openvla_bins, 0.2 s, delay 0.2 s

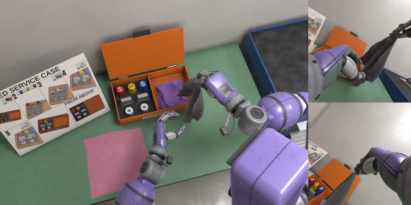R 151 -72 1070, -43 -26 86, -43 -79 -45, 0, tips 14 42 126, 25 49 125, 7 52 126, -10 43 56. L 93 70 1187, 77 -37 53, 52 83 -17, 30, tips 15 -25 124, 21 -69 125, 4 -69 125, -12 -70 121. Base. Camera 1300, -3 -41 -91

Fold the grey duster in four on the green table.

128 128 128 128 128 128 0 128 128 128 128 128 128 128 128 128 128 128 128 136 124 133 128 128 128 79 128 128 128 128 128 128 128 128 128 128 128 128 128 128 128
